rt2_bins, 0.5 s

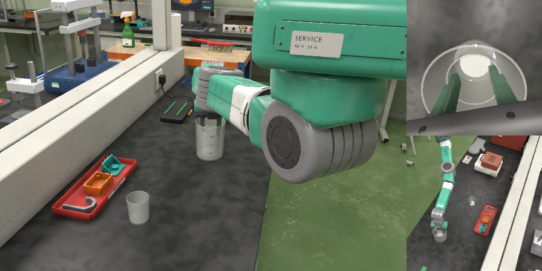R 644 297 89, 10 3 -99, 34 -94 0, 43. Camera -482 41 642, 87 22 -44, 25 -97 2

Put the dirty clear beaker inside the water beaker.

0 128 128 123 128 128 129 141
